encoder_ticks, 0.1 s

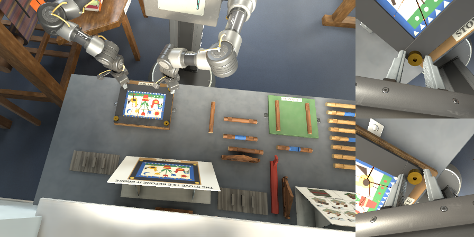R joints 93 36 -116 120 -68 -9 32, 428 -249 56, 0 0 -100, -66 -75 0, 33. L joints 94 -3 -114 106 -65 -3 -36, 404 4 56, 0 0 -100, -80 -61 0, 33. Torso joints 684. Base. Camera 976 147 1179, -35 -6 -94, -20 98 1
3107,2459,731,3412,1277,1941,2417,33,3113,2016,748,3252,1306,2015,1643,33,684,0,0,2048

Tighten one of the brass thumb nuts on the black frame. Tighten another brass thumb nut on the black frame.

3114,2455,713,3410,1292,1941,2052,33,3082,2027,785,3245,1261,1996,1995,33,685,0,0,2048
